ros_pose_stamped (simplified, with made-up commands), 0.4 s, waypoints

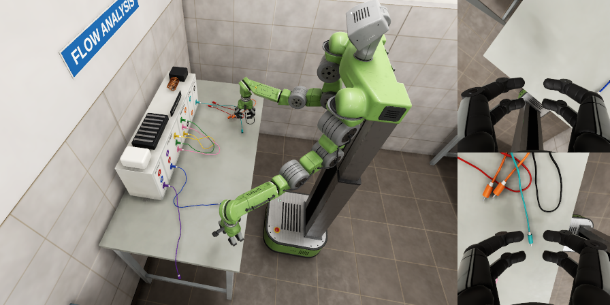R 483 -300 99, -1 -1 -100, -99 -11 1, 27, tips 18 -22 130, 18 22 130, -18 21 130, -18 -21 130. L 438 496 100, 0 -1 -100, 69 -72 0, 26, tips 18 21 130, 18 -21 131, -18 -22 130, -18 21 131. Base. Camera 366 956 1284, 11 -62 -78, -98 -18 0
right_pose: {position: {x: 0.4833, y: -0.3000, z: 0.0993}, orientation: {x: 0.747, y: -0.665, z: -0.001, w: 0.006}}
right_gripper: {position: 0.0270}
right_thumb: {thumb_x: 0.0181, thumb_y: -0.0215, thumb_z: 0.1304}
right_index: {index_x: 0.0184, index_y: 0.0215, index_z: 0.1300}
right_middle: {middle_x: -0.0184, middle_y: 0.0213, middle_z: 0.1301}
right_ring: {ring_x: -0.0184, ring_y: -0.0209, ring_z: 0.1305}
left_pose: {position: {x: 0.4375, y: 0.4957, z: 0.0996}, orientation: {x: 0.929, y: 0.371, z: -0.002, w: 0.002}}
left_gripper: {position: 0.0263}
left_thumb: {thumb_x: 0.0182, thumb_y: 0.0211, thumb_z: 0.1302}
left_index: {index_x: 0.0184, index_y: -0.0212, index_z: 0.1308}
left_middle: {middle_x: -0.0184, middle_y: -0.0215, middle_z: 0.1304}
left_ring: {ring_x: -0.0184, ring_y: 0.0213, ring_z: 0.1305}
base: {forward: 0.0000, left: 0.0000, turn_left: 0.000}

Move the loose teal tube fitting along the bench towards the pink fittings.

right_pose: {position: {x: 0.4944, y: -0.2542, z: 0.0697}, orientation: {x: 0.778, y: -0.629, z: -0.002, w: 0.001}}
right_index: {index_x: 0.0184, index_y: 0.0214, index_z: 0.1301}
right_middle: {middle_x: -0.0184, middle_y: 0.0216, middle_z: 0.1300}
right_ring: {ring_x: -0.0184, ring_y: -0.0207, ring_z: 0.1305}
left_pose: {position: {x: 0.4381, y: 0.4957, z: 0.0992}, orientation: {x: 0.929, y: 0.371, z: -0.002, w: 0.002}}
left_gripper: {position: 0.0265}
left_index: {index_x: 0.0184, index_y: -0.0211, index_z: 0.1309}
left_middle: {middle_x: -0.0184, middle_y: -0.0213, middle_z: 0.1303}
left_ring: {ring_x: -0.0184, ring_y: 0.0214, ring_z: 0.1309}
